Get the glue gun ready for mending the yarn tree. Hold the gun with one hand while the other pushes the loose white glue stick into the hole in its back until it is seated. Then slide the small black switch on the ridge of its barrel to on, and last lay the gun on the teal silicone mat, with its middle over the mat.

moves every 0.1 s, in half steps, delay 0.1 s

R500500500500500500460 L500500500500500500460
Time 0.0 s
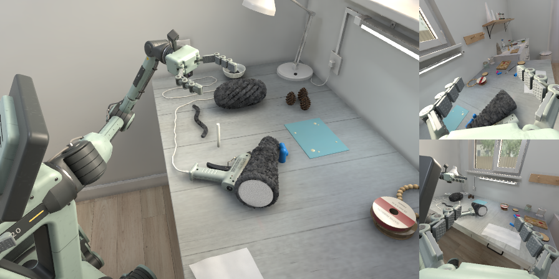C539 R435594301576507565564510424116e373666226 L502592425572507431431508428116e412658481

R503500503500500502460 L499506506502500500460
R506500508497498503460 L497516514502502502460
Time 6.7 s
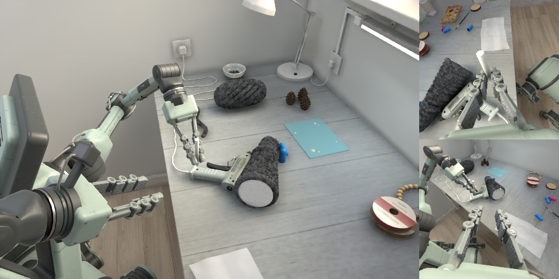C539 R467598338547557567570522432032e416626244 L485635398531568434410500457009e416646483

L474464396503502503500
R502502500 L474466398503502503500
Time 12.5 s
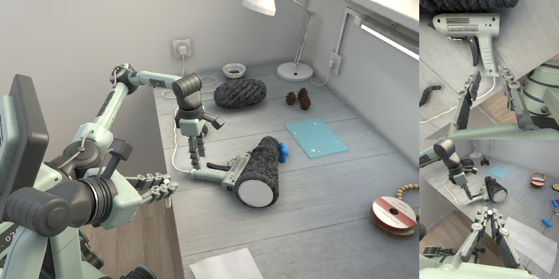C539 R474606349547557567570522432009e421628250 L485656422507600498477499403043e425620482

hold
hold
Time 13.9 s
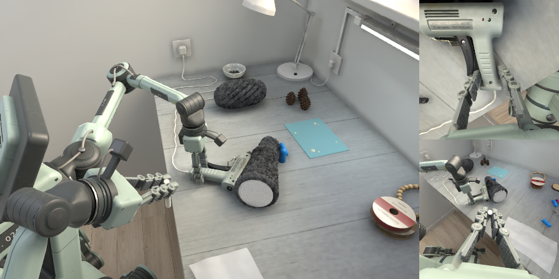C539 R474606349547557567570522432009e421628250 L487670421507600498477499403043e423619482

hold
hold
L500498500500500498460
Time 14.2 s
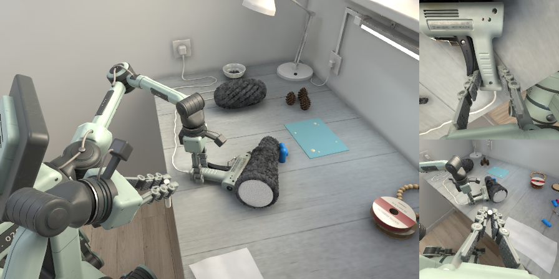C539 R474606349547557567570522432009e421628250 L487670421507600498477499403043e423619482

L500500500500500498460
L500500500500500500460
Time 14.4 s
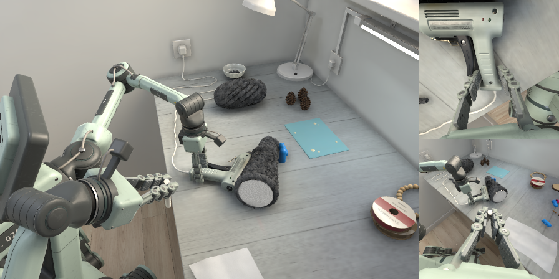C539 R474606349547557567570522432009e421628250 L487670421508600498477500403043e422619482

hold
hold
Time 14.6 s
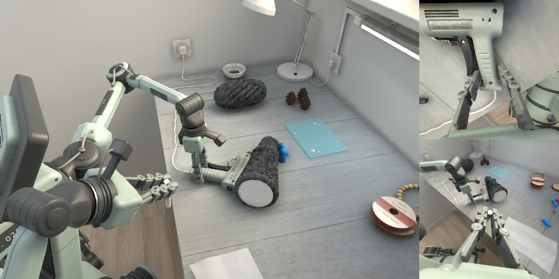C539 R474606349547557567570522432009e421628250 L487670421507600498477500403042e422619482

L500500500500500500460
hold
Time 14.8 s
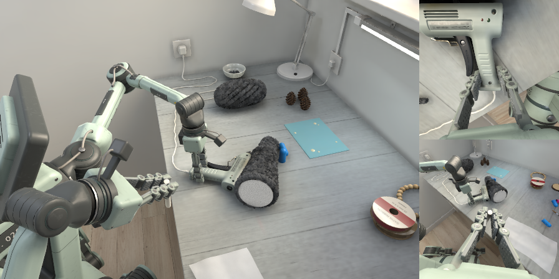C539 R474606349547557567570522432009e421628250 L487670421507600498477500403037e422619482

hold
R500500500498498498500 L500496500
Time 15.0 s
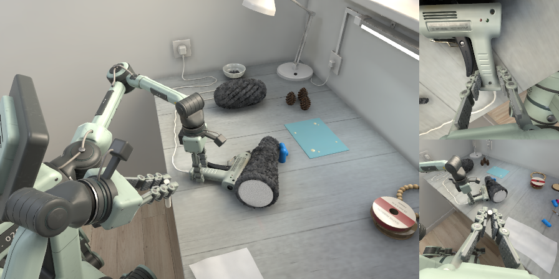C539 R474606349547557567570522432009e421628250 L487670421507600498477500403036e422619482

R500500502497496493500 L498488502
R497500505495490487500 L495476503
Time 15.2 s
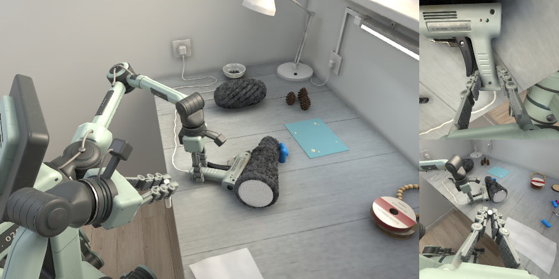C539 R474606349547557567571521432009e421628250 L487669421507600498477499403036e423619482

R494500509493484478500 L493462503
R493500513490478471500 L493450503
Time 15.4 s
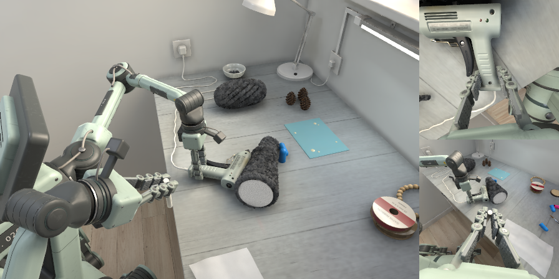C539 R474606350548556568575515436009e421629250 L486666421506600498477499403036e422619482

R492502517487474466500 L491444502498504498500e500506502
R490502518486472464500 L492448500495508497500e497512503
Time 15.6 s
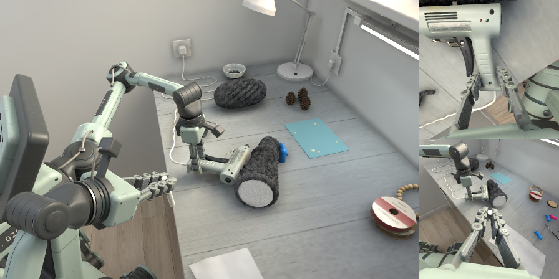C539 R473606351548553570582503442009e422631250 L485661421507600498477499403036e422619482

R490502518486472462500 L497456497493510494500e493506503
R492500517486472462500 L499464494491514494500e484490500
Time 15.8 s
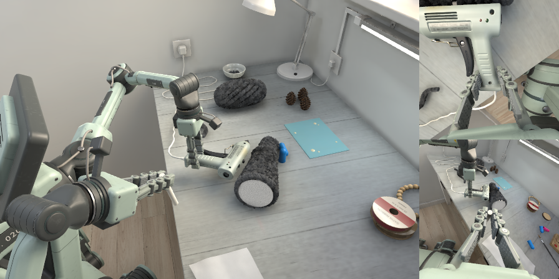C539 R472606353548550572587487452009e422633250 L484655421508600494473497404036e422620482

R490502516486472462500 L500468492489516493500e477488501
R490502518486472462500 L500468492488516491500
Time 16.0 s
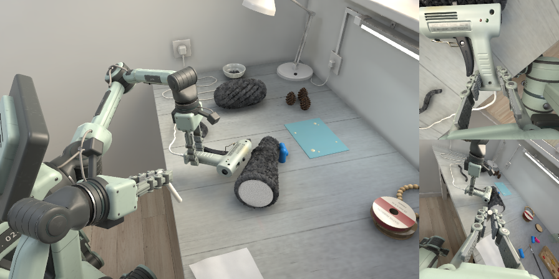C539 R471606355547547575588472462009e422635250 L484651420509599490467494406036e421619482

R490502518486472462500 L502468490488516491500
R490500518486470462500 L502470490488516491500
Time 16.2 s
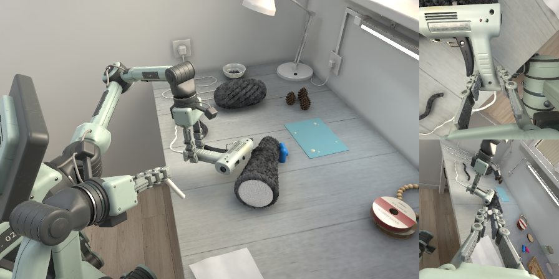C539 R470606357546544577586457474009e422637251 L484648419512598485461490408036e419619482

R490500516486470462500 L500470490487516493500
R490502516486472464500 L500470490487516493500
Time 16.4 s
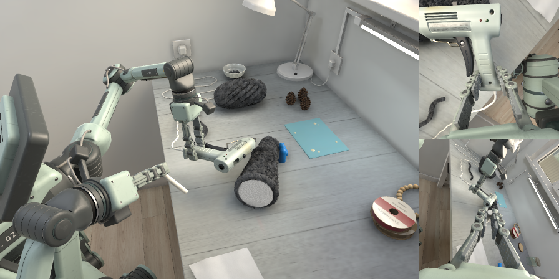C539 R469606359543542580581444486009e423639252 L484645418513597479455487412036e418620482

R490502518486472464500 L500470490488516491500
R490502518486472462500e511520517 L500470490488516491500
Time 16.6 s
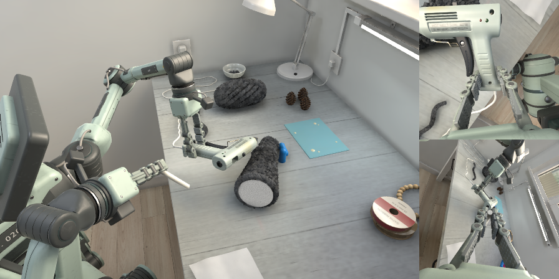C539 R468607361540541582574432498009e424641252 L484642417514596474449484415036e419622483

R490500518488470462500 L500470492487516493500
R492500519488470462500 L502470490487516493500
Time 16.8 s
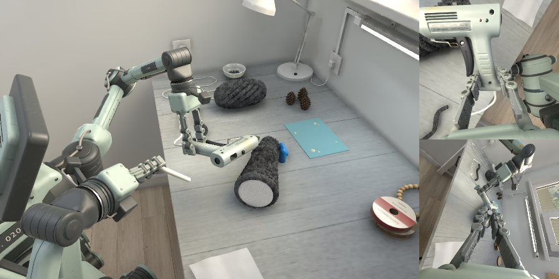C539 R467607363537540584563422509009e425642254 L484638416515594468443482420036e419623483

R489500520486472462500 L502468490488516491500
R490502518486472462500 L500468490488516491500
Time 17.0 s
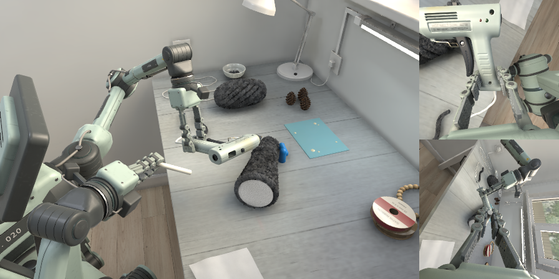C539 R466607365532539586549415520009e426644256 L485635415515592463438479424036e420625483

R490502518486472462500 L500470492488516491500
R492502519486472464500 L500470492487516493500
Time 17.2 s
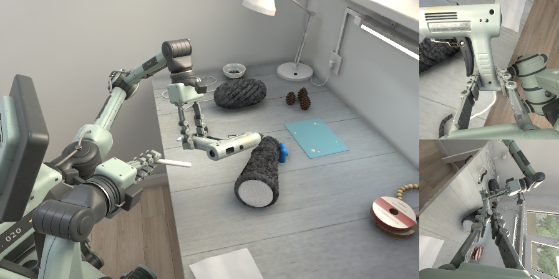C539 R465607367530539587538411527009e427645258 L485632414515590459434478428036e421626483

R492502519488472464500 L500470492487516493500
R498502518489476469500 L500476492489514493500
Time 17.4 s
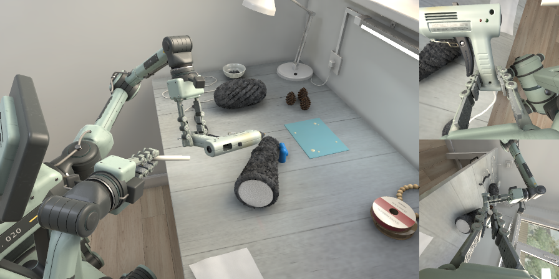C539 R464607369526540588522409535009e428645260 L485629413514588454429477434036e422627483

R506504518491482475500 L499480494493510494500
R514504518493488484500 L501486496495506495500
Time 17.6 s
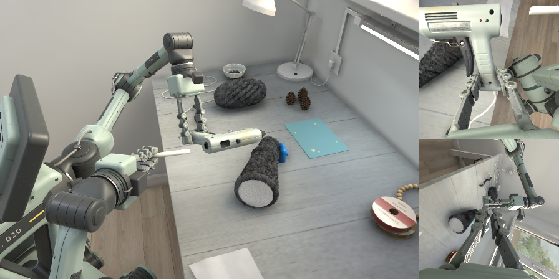C539 R464608372521541589504409541009e430645262 L485626412513585449424476440036e423628483

R521506515498494491500 L500492498497504497500
R522504513
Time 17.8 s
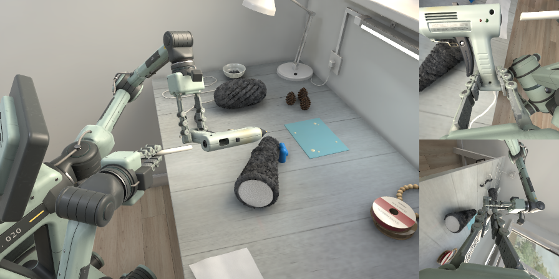C539 R466608373520542589498410543009e431644264 L485625412513584448423476442036e424628483

R517502508
R509502504 L500498500498500498500
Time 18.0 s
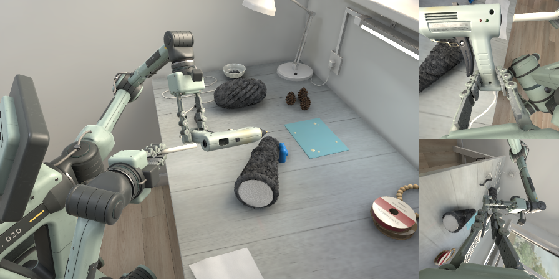C539 R468609375520541589497410543009e432644266 L485625412513584448422476442036e424628483

hold
R500500500
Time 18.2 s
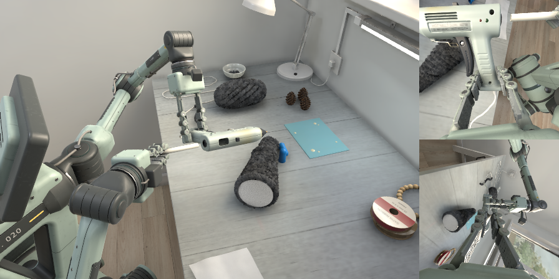C539 R469609375520541589497410543009e432644266 L485625412513584447422476442036e424628483

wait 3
R502502502
R505502507
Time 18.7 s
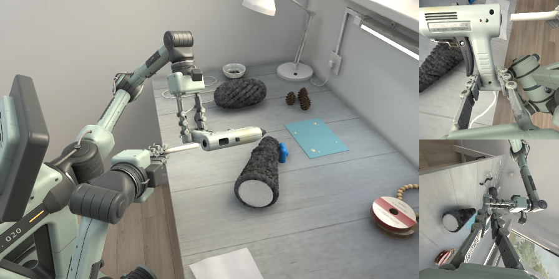C539 R469609375520541589497410543009e432644266 L485625412513584447422476442036e424628483

R506502508
R506502508500502498500
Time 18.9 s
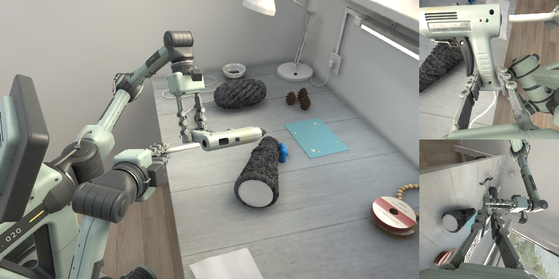C539 R469609376520541589497410543009e432644267 L485625412513584447422476442036e424628483

hold
hold
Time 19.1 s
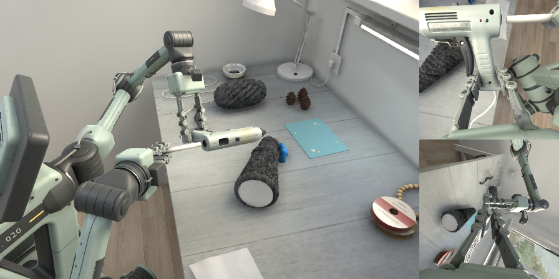C539 R470609377521541589497410543009e432644267 L485625412513584447422476442036e424628483

hold
R502500500
R504500501
